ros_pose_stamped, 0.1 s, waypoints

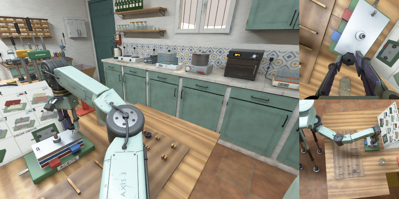R 838 -118 1005, 0 0 -100, 78 62 0, 36. Base. Camera 227 -58 1368, 70 -57 -43, -63 -77 0
pose: {position: {x: 0.8379, y: -0.1177, z: 1.0047}, orientation: {x: 0.435, y: 0.900, z: 0.001, w: 0.001}}
gripper: {position: 0.0355}
base: {forward: 0.0000, left: 0.0000, turn_left: 0.000}

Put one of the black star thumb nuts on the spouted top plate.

pose: {position: {x: 0.8360, y: -0.1154, z: 1.0012}, orientation: {x: 0.433, y: 0.901, z: 0.003, w: 0.003}}
gripper: {position: 0.0004}
base: {forward: 0.0002, left: 0.0003, turn_left: -0.001}
